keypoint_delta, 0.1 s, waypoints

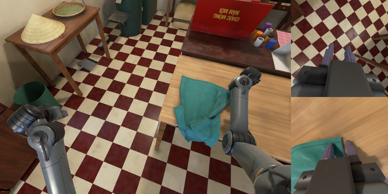R 543 702 505, 16 97 20, 78 0 -62, 36. L -385 566 282, -12 86 49, 92 -9 39, 32. Base. Head -32 56. Camera 1508, 0 83 56, 100 0 0

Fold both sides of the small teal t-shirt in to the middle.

R500507500500500502500500502 L501500501498500499498499499 B500500500 E503501
